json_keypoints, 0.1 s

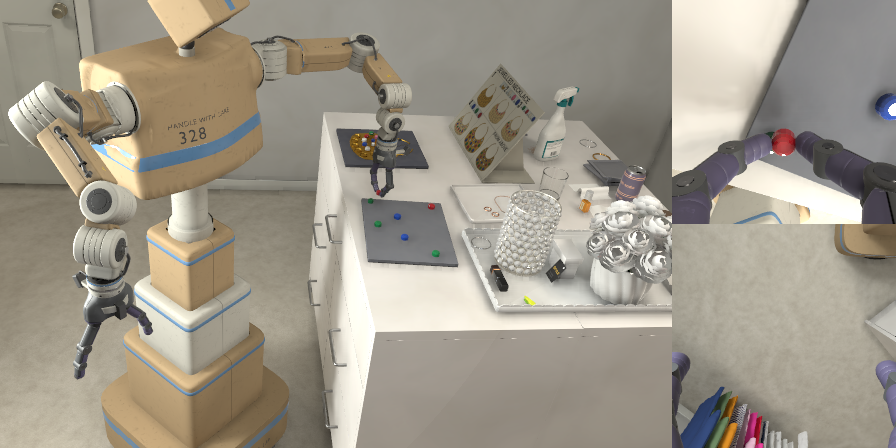R 405 -525 176, 0 0 -100, 0 100 0, 126, tips 0 -74 146, 0 74 147. L 322 469 60, 0 0 -100, 92 -38 0, 15, tips 0 16 146, 0 -16 146. Base. Camera 1188 -994 1071, -47 68 -56, 78 62 9
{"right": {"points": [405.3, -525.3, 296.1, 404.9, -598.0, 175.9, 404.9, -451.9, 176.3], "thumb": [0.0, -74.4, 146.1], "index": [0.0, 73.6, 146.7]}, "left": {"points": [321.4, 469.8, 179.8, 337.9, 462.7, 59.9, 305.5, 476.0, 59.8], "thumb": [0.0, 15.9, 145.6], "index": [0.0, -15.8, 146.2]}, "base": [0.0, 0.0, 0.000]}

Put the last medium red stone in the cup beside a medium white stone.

{"right": {"points": [405.3, -525.0, 296.2, 405.0, -597.9, 176.1, 404.9, -451.8, 176.4]}, "left": {"points": [289.8, 511.0, 179.4, 299.6, 508.7, 59.4, 279.7, 513.2, 59.4], "thumb": [0.0, 14.8, 145.8], "index": [0.0, -13.9, 145.5]}}
